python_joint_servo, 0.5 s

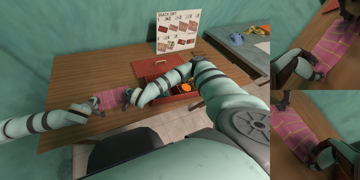R joints 70 46 -90 131 54 -103 134, 378 -81 21, 0 0 -100, 99 12 0, 30, tips 12 18 105, 18 60 105, 3 61 105. L joints 53 52 -75 134 50 -103 119, 378 113 21, 0 0 -100, -99 13 0, 30, tips 13 -18 105, 18 -60 105, 3 -60 105. Torso joints 234. Base. Head -17 52. Camera 133 -22 543, 48 -18 -86, -29 -96 4
right.servo_j([1.221, 0.806, -1.576, 2.291, 0.947, -1.797, 2.340])
right.gripper.move(0.030)
right.move_thumb(0.012, 0.018, 0.105)
right.move_index(0.018, 0.060, 0.105)
right.move_middle(0.003, 0.061, 0.105)
left.servo_j([0.928, 0.906, -1.303, 2.343, 0.871, -1.794, 2.077])
left.gripper.move(0.030)
left.move_thumb(0.013, -0.018, 0.105)
left.move_index(0.018, -0.060, 0.105)
left.move_middle(0.003, -0.060, 0.105)
torso.move(0.234)
base.move(0.000, 0.000, 0.000)
head.move(-0.300, 0.902)

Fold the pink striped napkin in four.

right.servo_j([1.255, 0.824, -1.544, 2.331, 1.019, -1.833, 2.351])
right.move_thumb(0.013, 0.018, 0.104)
right.move_index(0.018, 0.061, 0.105)
right.move_middle(0.003, 0.060, 0.106)
left.servo_j([0.972, 0.921, -1.283, 2.384, 0.952, -1.841, 2.106])
left.move_thumb(0.013, -0.018, 0.104)
